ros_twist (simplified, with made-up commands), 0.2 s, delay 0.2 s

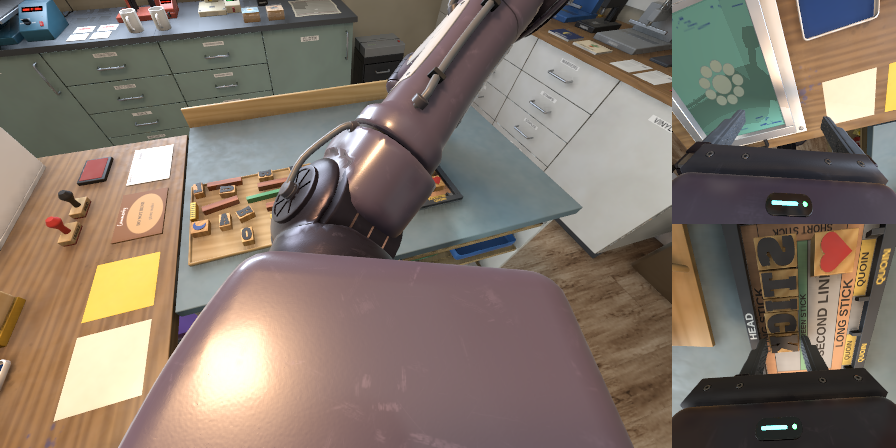R -63 -672 894, 0 0 -100, -36 93 0, 47. L 507 69 1037, 0 0 -100, 0 -100 0, 110. Base. Head -85 53. Camera 59 -77 1424, 5 -59 -80, -100 -9 0

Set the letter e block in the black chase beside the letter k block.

right_twist: {linear: {x: 0.179, y: 0.001, z: 0.051}, angular: {x: 0.00, y: -0.02, z: 1.02}}
right_gripper: {position: 0.052}
left_twist: {linear: {x: 0.000, y: 0.002, z: 0.000}, angular: {x: 0.00, y: 0.00, z: 0.00}}
left_gripper: {position: 0.110}
cmd_vel: {linear: {x: 0.000, y: 0.000}, angular: {z: 0.00}}
head: {pan: 0.00, tilt: 0.00}
